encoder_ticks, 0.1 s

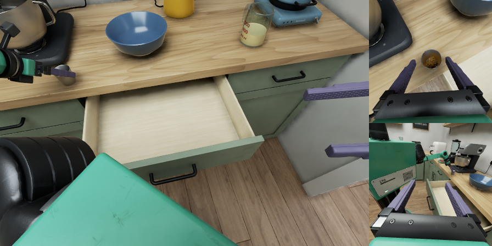R joints 45 44 -33 97 -40 93 -67, 329 -52 1158, -49 85 -18, 87 50 0, 80. L joints 123 140 -101 92 -95 66 -30, 274 623 960, 61 23 -75, 35 -94 0, 80. Torso joints 745. Camera 110 38 1363, 45 29 -84, 54 -84 0
2560,2544,1677,3151,1590,3111,1283,80,3452,3641,903,3089,964,2795,1702,80,745

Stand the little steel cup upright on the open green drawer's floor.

2560,2545,1678,3152,1590,3111,1284,80,3468,3621,856,3062,958,2756,1699,80,745
